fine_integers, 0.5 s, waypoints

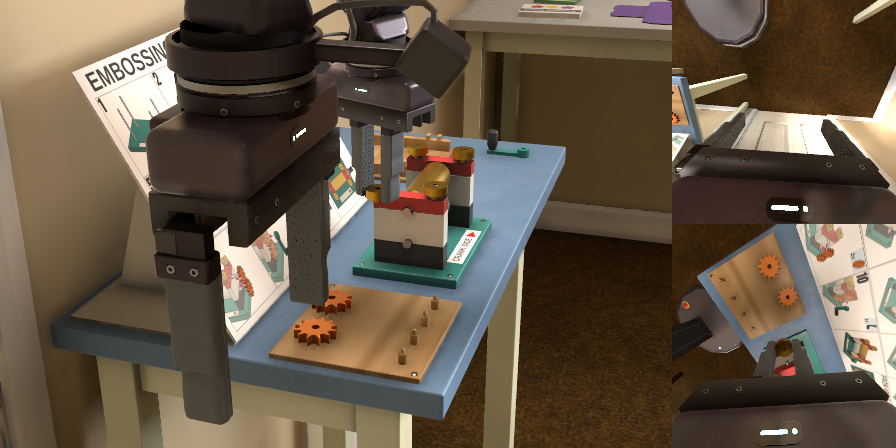R 543 -87 125, 0 1 -100, 93 -36 0, 23. L 433 420 242, 0 0 -100, 0 100 0, 110. Base. Camera 239 812 484, 34 -86 -39, -93 -35 -2
54348,-8705,12523,-25857,-17806,-92,2297,43293,42035,24231,-10,-31396,43,11000,0,0,0

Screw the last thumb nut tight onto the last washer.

55467,-14922,15336,-22226,-22177,-14,1513,43311,42028,24235,-10,-31410,17,11000,4,-2,1
